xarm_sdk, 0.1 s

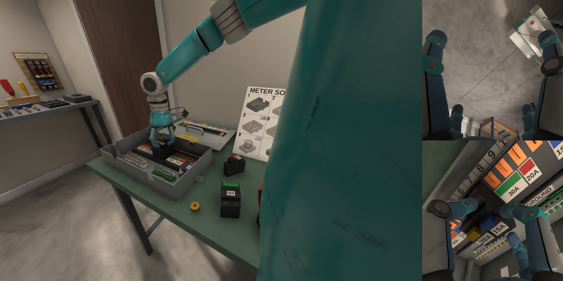R 519 -403 87, 0 2 -100, -2 100 2, 56, tips 0 -33 123, 20 0 123, 0 37 123, -96 0 108. L 493 219 447, 0 0 -100, 0 -100 0, 126, tips 0 73 123, 73 0 123, 0 -73 123, -73 0 123. Base. Head -60 30. Camera 122 -78 367, 43 -75 -50, -87 -50 0
right.set_servo_cartesian([519.3, -403.4, 86.9, 178.8, 0.3, -178.8])
right.set_gripper_position(378)
right.move_thumb(0.0, -32.8, 123.0)
right.move_index(20.1, 0.0, 123.2)
right.move_middle(0.0, 36.6, 123.0)
right.move_ring(-95.7, 0.0, 108.2)
left.set_servo_cartesian([493.4, 218.6, 447.0, 180.0, 0.1, 0.0])
left.set_gripper_position(850)
left.move_thumb(0.0, 72.7, 123.1)
left.move_index(72.8, 0.0, 123.1)
left.move_middle(0.0, -72.8, 123.1)
left.move_ring(-72.8, 0.0, 123.1)
base.move(0.0, 0.0, 0.0)
head.move(-60.0, 30.0)

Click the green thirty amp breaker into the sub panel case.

right.set_servo_cartesian([508.9, -397.2, 114.4, 178.8, 0.3, -176.8])
right.set_gripper_position(375)
right.move_thumb(0.0, -32.3, 123.0)
right.move_index(19.2, 0.0, 122.5)
right.move_middle(0.0, 37.0, 122.8)
right.move_ring(-97.8, 0.0, 106.1)
left.set_servo_cartesian([493.2, 218.6, 447.1, 180.0, 0.1, 0.0])
head.move(-59.9, 29.9)
